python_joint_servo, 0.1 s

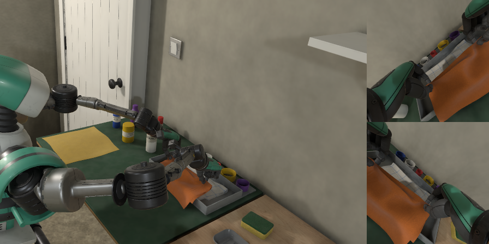R joints -54 129 52 92 82 -35 40, 644 -244 79, 11 5 -99, 98 16 12, 0, tips 16 46 122, 16 61 124, 7 45 63, -10 43 56, -22 42 51. L joints 99 15 -91 77 54 -63 63, 642 -55 83, 12 -6 -99, -98 17 -13, 0, tips 16 -39 123, 16 -55 124, 6 -45 62, -10 -43 56, -22 -41 51. Torso joints 225. Base. Camera -171 -977 850, 61 66 -44, 77 -63 11
right.servo_j([-0.936, 2.252, 0.901, 1.602, 1.427, -0.613, 0.695])
right.gripper.move(0.000)
right.move_thumb(0.016, 0.046, 0.122)
right.move_index(0.016, 0.061, 0.124)
right.move_middle(0.007, 0.045, 0.063)
right.move_ring(-0.010, 0.043, 0.056)
right.move_little(-0.022, 0.042, 0.051)
left.servo_j([1.735, 0.255, -1.592, 1.349, 0.940, -1.100, 1.099])
left.gripper.move(0.000)
left.move_thumb(0.016, -0.039, 0.123)
left.move_index(0.016, -0.055, 0.124)
left.move_middle(0.006, -0.045, 0.062)
left.move_ring(-0.010, -0.043, 0.056)
left.move_little(-0.022, -0.041, 0.051)
torso.move(0.225)
base.move(0.000, 0.000, 0.000)

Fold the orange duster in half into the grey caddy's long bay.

right.servo_j([-1.007, 2.326, 0.910, 1.482, 1.446, -0.546, 0.677])
right.move_thumb(0.016, 0.051, 0.121)
right.move_index(0.017, 0.054, 0.122)
right.move_middle(0.006, 0.045, 0.063)
right.move_ring(-0.010, 0.042, 0.056)
right.move_little(-0.021, 0.041, 0.051)
left.servo_j([1.698, 0.211, -1.595, 1.223, 0.913, -1.020, 1.052])
left.move_thumb(0.016, -0.045, 0.121)
left.move_index(0.017, -0.049, 0.122)
left.move_middle(0.006, -0.045, 0.063)
left.move_ring(-0.010, -0.042, 0.056)
left.move_little(-0.021, -0.041, 0.051)
